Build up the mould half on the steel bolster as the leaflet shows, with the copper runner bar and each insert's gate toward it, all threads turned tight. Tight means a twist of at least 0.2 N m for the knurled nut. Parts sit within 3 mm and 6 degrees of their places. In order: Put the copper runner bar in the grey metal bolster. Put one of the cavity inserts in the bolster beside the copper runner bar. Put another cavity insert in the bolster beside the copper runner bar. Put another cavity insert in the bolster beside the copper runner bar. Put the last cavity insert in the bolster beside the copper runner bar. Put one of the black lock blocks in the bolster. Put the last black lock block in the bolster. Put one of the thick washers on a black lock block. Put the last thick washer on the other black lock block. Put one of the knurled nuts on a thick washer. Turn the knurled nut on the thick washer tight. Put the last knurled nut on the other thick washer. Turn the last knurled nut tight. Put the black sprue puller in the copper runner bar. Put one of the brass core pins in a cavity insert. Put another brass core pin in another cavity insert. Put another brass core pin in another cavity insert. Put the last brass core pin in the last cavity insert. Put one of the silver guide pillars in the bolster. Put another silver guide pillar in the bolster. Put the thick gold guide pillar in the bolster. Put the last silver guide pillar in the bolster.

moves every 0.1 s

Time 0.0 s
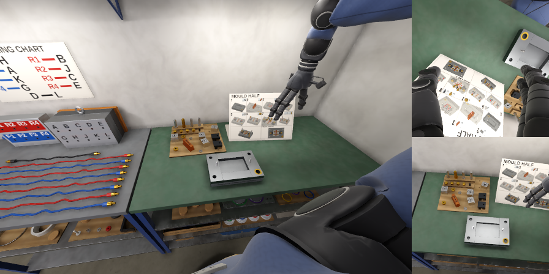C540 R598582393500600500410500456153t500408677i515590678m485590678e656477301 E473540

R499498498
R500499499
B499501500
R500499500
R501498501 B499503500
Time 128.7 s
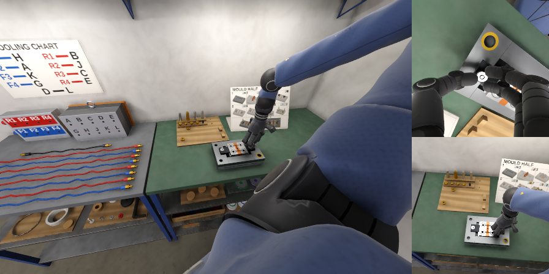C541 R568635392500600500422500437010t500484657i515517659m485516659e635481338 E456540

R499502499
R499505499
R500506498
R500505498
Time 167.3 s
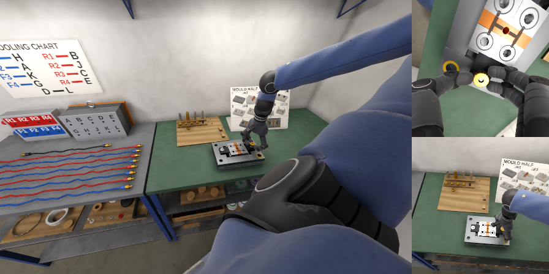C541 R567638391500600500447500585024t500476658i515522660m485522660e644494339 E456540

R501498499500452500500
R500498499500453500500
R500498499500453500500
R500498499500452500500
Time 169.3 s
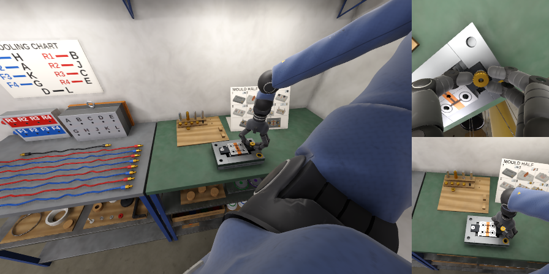C541 R567637391501600499591499458024t500476658i515522660m485522660e633480341 E456540

R500499498500451501500
R500499498500450500500
R500499498500450500500
R500498498500451500500i500499500m500498500
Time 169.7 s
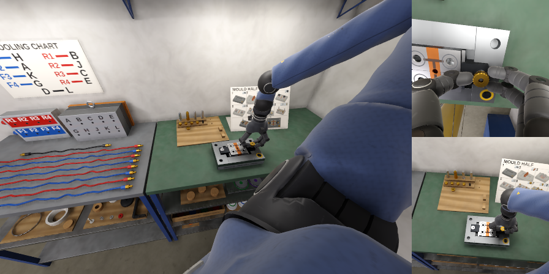C541 R567637391501600500598499520024t500476658i515522660m485522660e631478342 E456540

R500498498500451501500i500496500m500495500
R501498498500450501500e495493500
R501498498500458500500i500496500m500495500
R500498498500477500500i500496500m500495500
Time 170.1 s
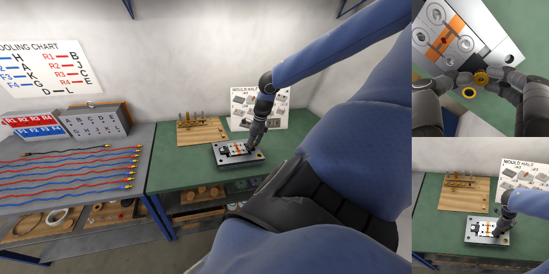C541 R567638391501600500562499578020t500476658i515519660m485518660e628475342 E456540

Ri500501500m500499500
Rt500505498i500496498m500496498
Rt500512494i500491495m500492495
R499499499501507500500t500513494i500490495m500491495
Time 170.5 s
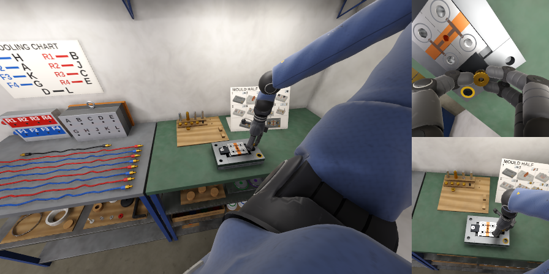C541 R567638391501600500558500581016t500479658i515518659m485516659e628475341 E456540

R499498499501526500500i500489495m500490495
R499498499500542500500t500512494i500489495m500490495
R499498500500548500500t500514493i500487494m500488494
R499498500500548500500t500516492i500486494m500487494
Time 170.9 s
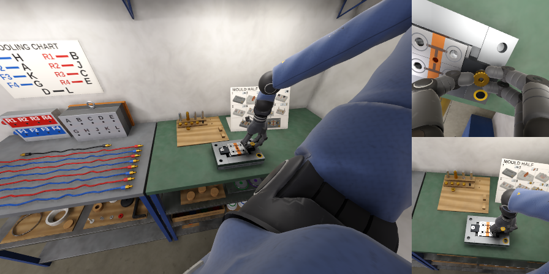C541 R567638391501600500590499543015t500479658i515518659m485515659e630477341 E456540

R499498500500549500500t500516491i500486493
R500498500500549499500
R500498501500549499500
R500498501501549500500
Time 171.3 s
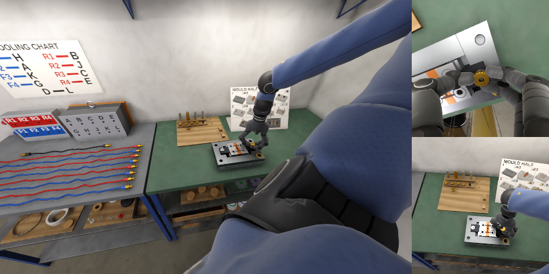C541 R567638391501600500594499465014t500480658i515518659m485515659e633480341 E456540

R501498500501548500500
R501498500500549500500e504506500
R501498500500549500500
R502498500500549500500
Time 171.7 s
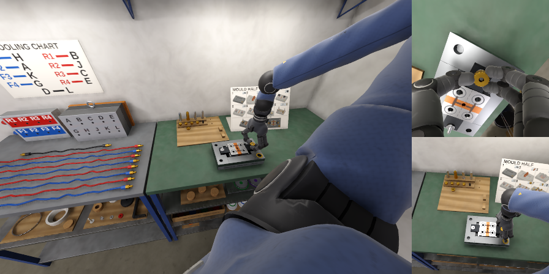C541 R567638391500600500547500412014t500480658i515518659m485515659e635483341 E456540

R502498500500548500500
R502498499500548499500
R502498499500549499500
R502498499500549500500
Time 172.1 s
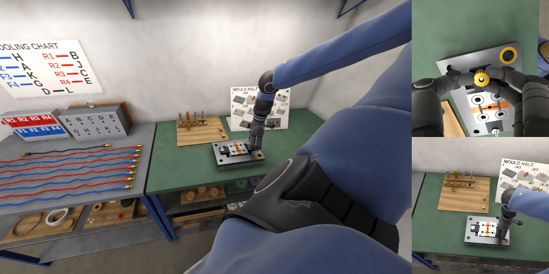C541 R567638391501600500478500403014t500480658i515518659m485515659e637485341 E456540

R502498498500548500500
R502498498500548500500
R502498497500549500500
R502498497500549500500
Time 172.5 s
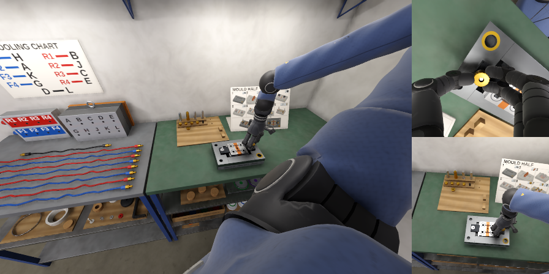C541 R567638391500600500419500441014t500480658i515518659m485515659e640488339 E456540

R501498497500548499500
R501498497500549499500
R501498497500549500500
R500498496500548500500
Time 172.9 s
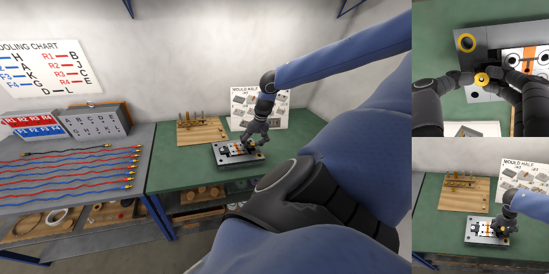C541 R567638391500600500400500508014t500480658i515518659m485515659e642491339 E456540

R500498496500548500500
R500498497500549500500
R499498497500549499500t500514492i500487494m500489494
R499498497500548499500t500507497i500494498m500495498
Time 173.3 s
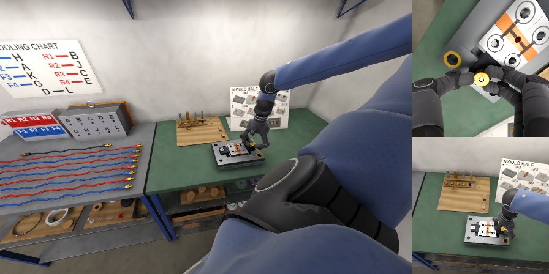C541 R567638391500600500430500572014t500480658i515518659m485515659e643493339 E456540

R499498497501548500500t500499500i500500501m500500501e501503500
R499498497501540500500t500498500i500502500m500502500
R499498498500521500500t500497499i500503499m500502499
Rt500497499i500504499m500502498
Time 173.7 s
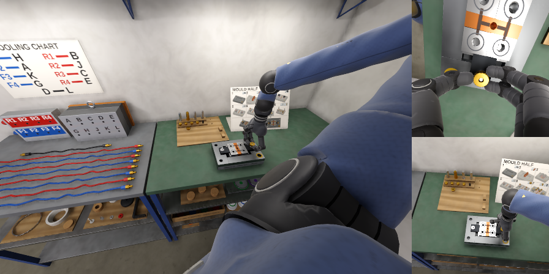C541 R567637391500600500469500595020t500476658i515520660m485518660e644494339 E456540

Rm500501499
hold
Rt500501500
hold
R500498498
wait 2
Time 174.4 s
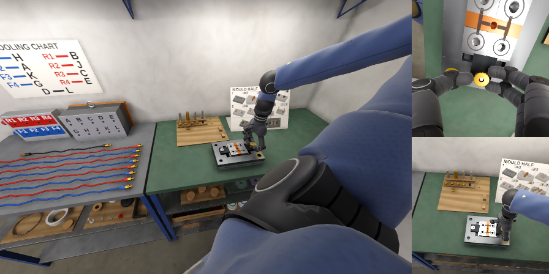C541 R567637391500600500469500595022t500476657i515522659m485519660e644494339 E456540

R500498499500481500500
R501498499500461500500
R501498499500452500500
R500498500500452500500
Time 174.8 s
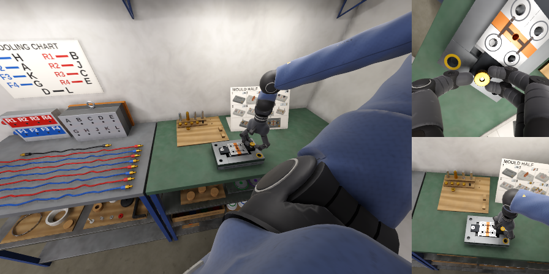C541 R568637391500600500424500565022t500476657i515522659m485519660e643492339 E456540

R499497500500452500500
R499497499500452500500
R500498499500452500500m500503500
R500499499500452500500t500500501
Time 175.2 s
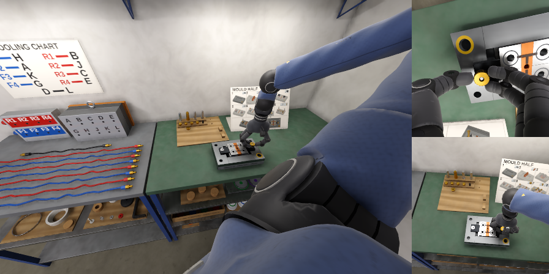C541 R568637391500600500400500500023t500476657i515522659m485520660e642490339 E456540

R499499499500452500500t500502501i500498500m500498500
R499498499500452500500t500505501i500496500m500496500
R499498499500452500500i500496501
R499498499500463501500t500499500i500496500m500499500
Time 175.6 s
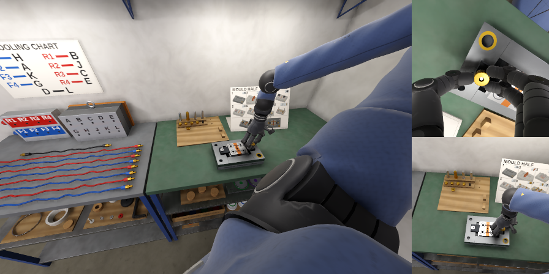C541 R567637391501600500423500436018t500478659i515520660m485518660e640488340 E456540

R499499498500482500500t500502498i500498499m500498499
Rt500509495i500494496m500493497
R500498499500500500500t500516491i500490494m500489494
R500498499t500513493i500492496m500492496
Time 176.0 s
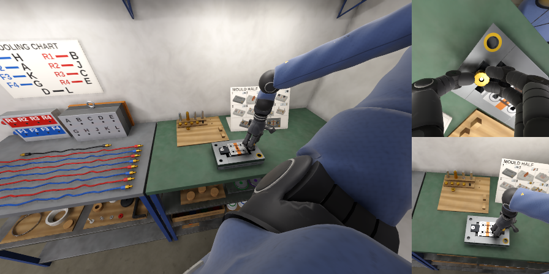C541 R567637391500600499429500430015t500480658i515518659m485517659e639488340 E456540

Rt500513493i500491496m500491496
R499497498501507500500t500510495i500493497m500492497
R500497498501520500500t500511494i500492496m500491496
R500498498500529500500t500513493i500491496m500490495
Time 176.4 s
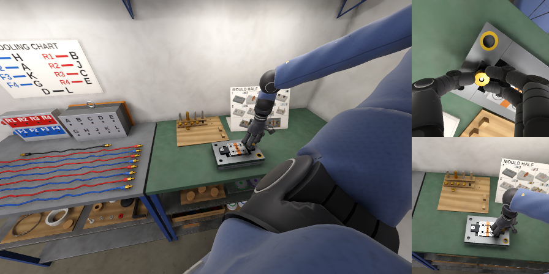C541 R567637391500600500417500444015t500480658i515518659m485517659e640488339 E456540

R500498498500533500500t500515491i500490495m500488494
R500498498500533500500i500489495
R500498498500533499500t500515491e501502501
R500497498500533499500
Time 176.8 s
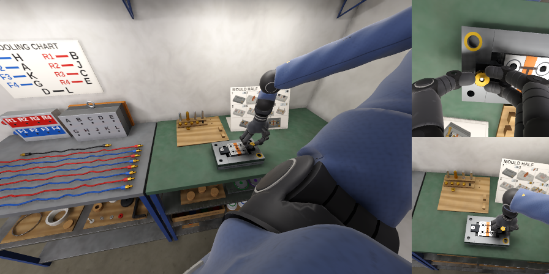C541 R567637391500600500402500482015t500480658i515517659m485517659e641489339 E456540

R499498499500534500500
R500498500501534500500i500491495m500486493
R500498500500533500500
R500498500500533500500
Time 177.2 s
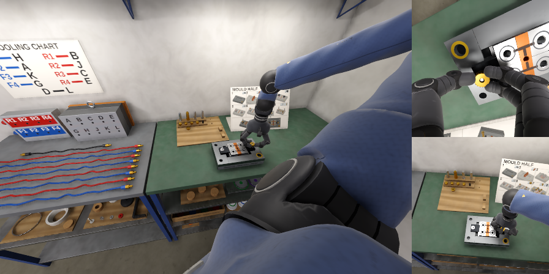C541 R567637391500600500406500535014t500481657i515515658m485519660e642491339 E456540

R500498500500534500500
R501498501500534500500
R501498502500534500500t500516492i500493497m500481492
R502497502500534500500t500516492m500479491
